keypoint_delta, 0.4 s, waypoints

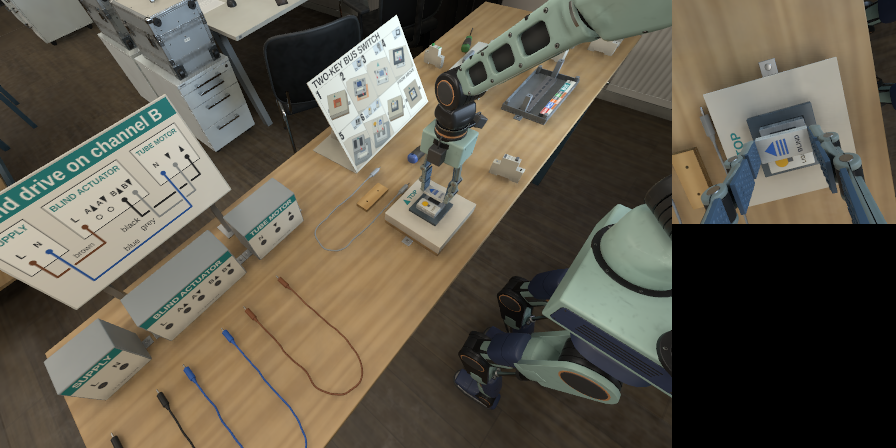R 181 629 506, 0 100 0, 73 -1 -69, 53. Base. Camera 743, -10 83 55, 99 12 0

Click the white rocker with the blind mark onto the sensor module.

R501524500504500495494500506 B500500500
